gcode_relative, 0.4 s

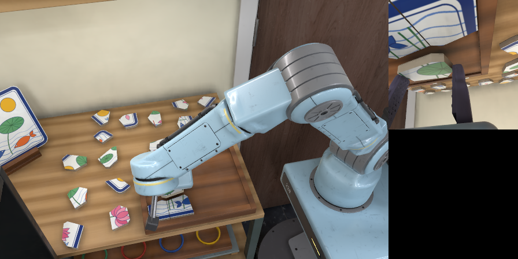R 547 -36 909, -4 -46 -89, 100 -7 0, 58. Base. Camera 568 486 1648, -14 -67 -73, -98 21 -1

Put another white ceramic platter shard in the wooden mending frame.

G91 G1 X-0.5 Y-0.1 Z-9.6 A0.0 B0.0 C0.0 S55.0
